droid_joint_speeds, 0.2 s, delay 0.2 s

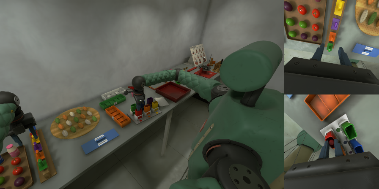R joints 73 53 -70 131 85 -101 32, 578 -190 912, 0 0 -100, 68 -73 0, 17. L joints 98 50 -92 88 -85 94 16, 869 353 1002, 0 0 -100, -37 -93 0, 46. Torso joints 574. Base. Camera 227 491 1515, 36 -76 -54, -90 -44 2

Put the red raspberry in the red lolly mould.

[0.00, 0.00, 0.00, 0.00, 0.00, 0.00, 0.00, 0.48, 0.00, 0.00, 0.00, 0.00, 0.00, 0.00, 0.00, 0.58, 0.000, 0.000, 0.000, 0.00]
